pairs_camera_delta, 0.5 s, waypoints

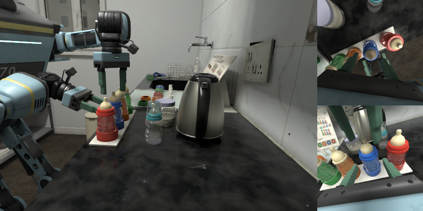R -193 8 671, 92 39 3, -8 27 -96, 72. L -153 -56 652, -2 97 26, -65 18 -73, 68. Base. Camera 276, 3 -96 -27

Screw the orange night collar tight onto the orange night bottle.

R: position x=-15 y=-28 z=+64 rotation rx=-0.1 ry=-0.4 rz=-0.6 | L: position x=+15 y=-61 z=+55 rotation rx=+0.8 ry=-39.5 rz=-11.1 grip=+7 | base forward=+0 left=+0 turn_left=+0.0
